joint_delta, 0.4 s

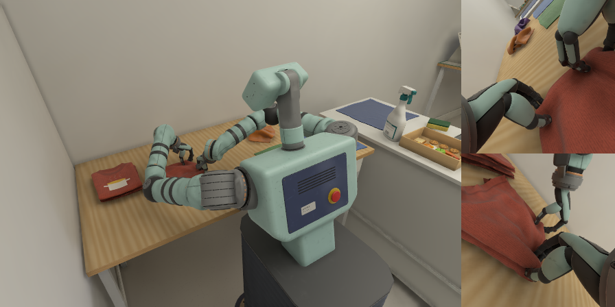R joints 108 15 -89 90 79 -98 134, 515 130 799, 6 0 -100, 100 5 6, 23, tips 13 21 105, 17 56 105, 3 56 105. L joints 68 41 -28 74 108 -98 -11, 632 164 798, -2 6 -100, -31 95 6, 22, tips 13 -20 105, 18 -56 106, 4 -54 105. Torso joints 131. Base. Camera -401 466 1523, 74 -39 -55, -48 -87 -4

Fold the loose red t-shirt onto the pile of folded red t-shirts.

R495498502485495510484477t500507500i500492500m500493500 L493505503505502500497478t500492499i500509499m500508500 B500500500
